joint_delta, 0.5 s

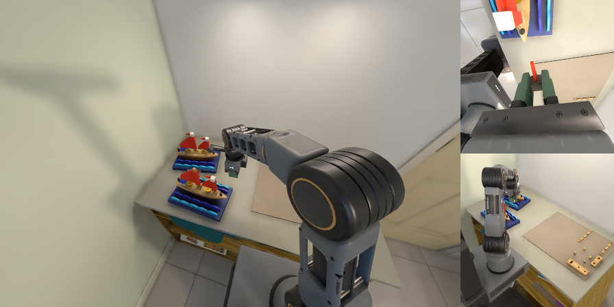R joints -40 18 103 0 59 -52, 397 280 1049, 0 0 -100, 100 4 0, 18. Torso joints 526. Base. Camera 18 189 1556, 67 19 -71, 27 -96 0

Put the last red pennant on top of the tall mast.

R388610277504612648482 B500500500
